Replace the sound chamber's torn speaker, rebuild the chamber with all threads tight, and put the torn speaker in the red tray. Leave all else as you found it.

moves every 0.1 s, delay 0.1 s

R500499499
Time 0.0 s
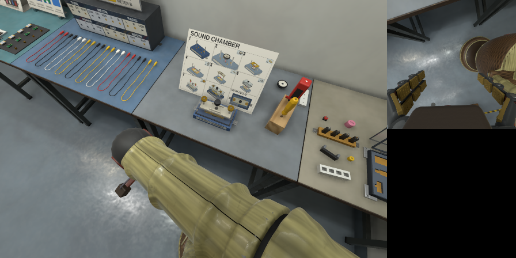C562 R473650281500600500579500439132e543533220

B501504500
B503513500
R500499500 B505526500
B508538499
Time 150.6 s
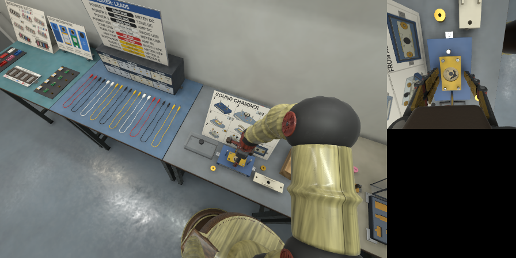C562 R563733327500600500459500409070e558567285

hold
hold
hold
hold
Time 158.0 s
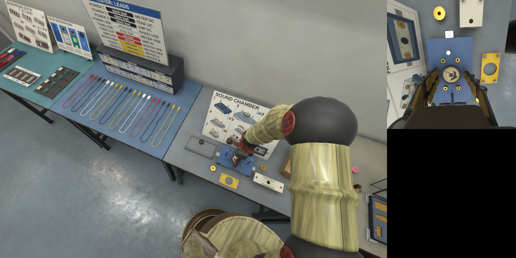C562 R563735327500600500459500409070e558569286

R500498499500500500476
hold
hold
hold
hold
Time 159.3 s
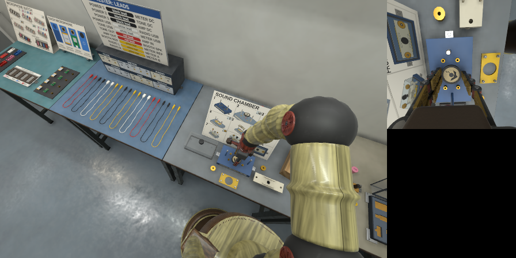C562 R563734327500600500459500409054e558568286

R500472499
R501462499
R501452500
R502447502
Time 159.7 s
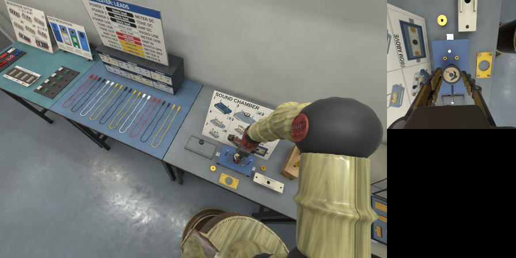C562 R563722327500600501459501409054e557561279

R504444506
R505445508
R507448512
R510451517
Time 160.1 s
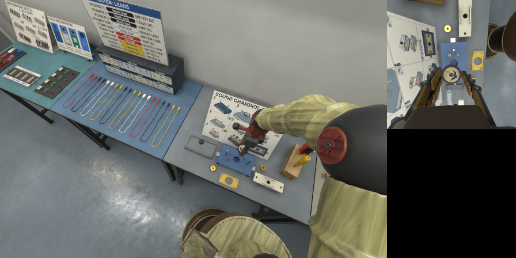C562 R565699331500600501459501409054e556548266

R512455521
R513461525
R515469529
R518475532
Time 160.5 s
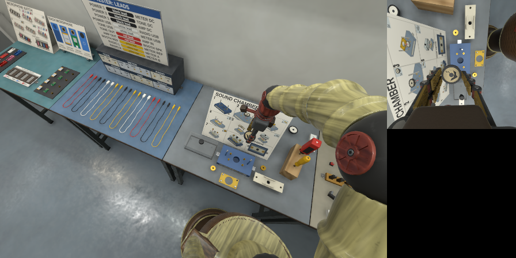C562 R570681341500600500459500409054e557543262

R521479537
R522481542
R523482544
R524482544
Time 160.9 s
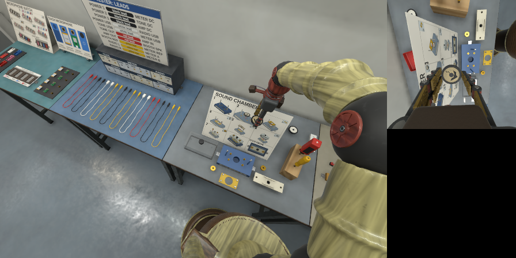C562 R579673359499600500459499409054e560546270

R524481544
R523481544
R523482544
R523483543
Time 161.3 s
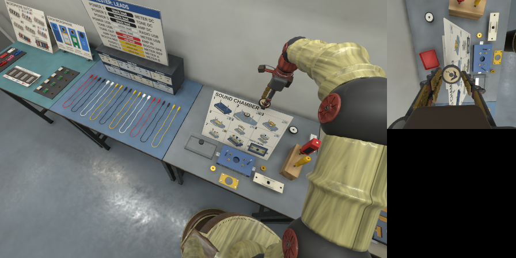C562 R589665379499600500459499409054e565554282

R521485538
R518489533
R515497527
R513505524
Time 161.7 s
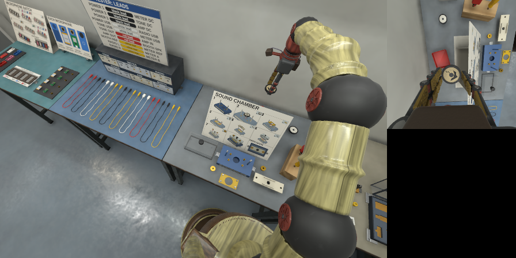C562 R598661395499600500459499409054e570564294

R512515521
R511523519
R509532516
R507539514
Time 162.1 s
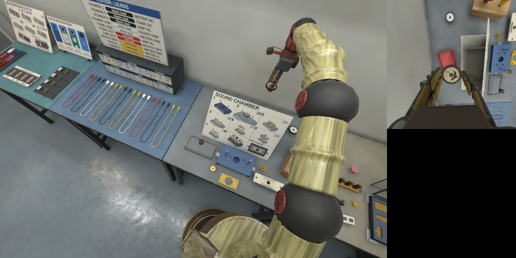C562 R603669405499600500459499409054e574577303

R506546511
R505550508
R504552506
R503553504
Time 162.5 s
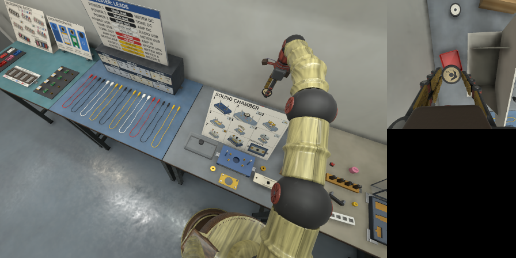C562 R605690410499600500459499409054e577592310

R502553502
R501553500
R500550499
R500545499
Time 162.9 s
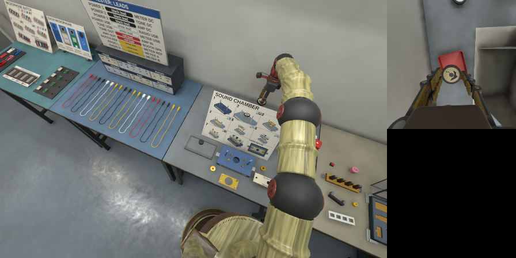C562 R606714412499600500459499409054e578607315

R500534499
R500522498
R499509497
hold
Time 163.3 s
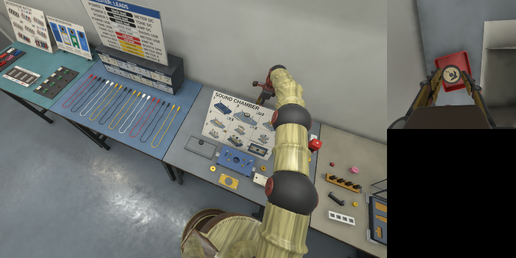C562 R606728412500600500459500409054e579617317

hold
R500498498
R499499499500498500500
R492499501500492500500
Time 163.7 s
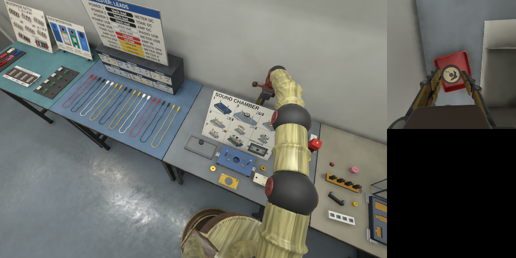C562 R606728412500600500459500409054e579617317

R485500503500487500500
R485503502500486499500
R491506500500489500500
R497511499501494500500
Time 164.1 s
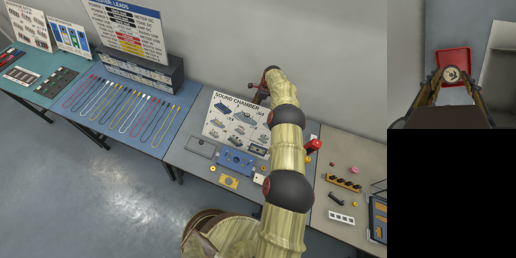C562 R601730414500600500476500403054e576619318

R500516498501497500500
R500515497
R499509498
R499502498
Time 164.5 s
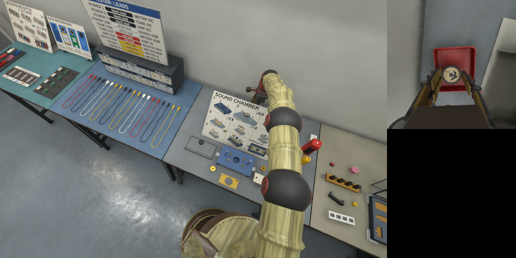C562 R601737414500600500480500402054e576624319

hold
hold
R500498498500500500516
hold
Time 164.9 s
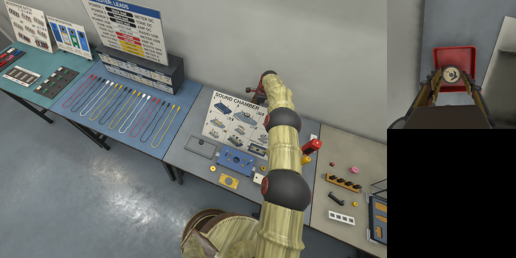C562 R601737414500600500480500402054e576625319

hold
hold
hold
hold
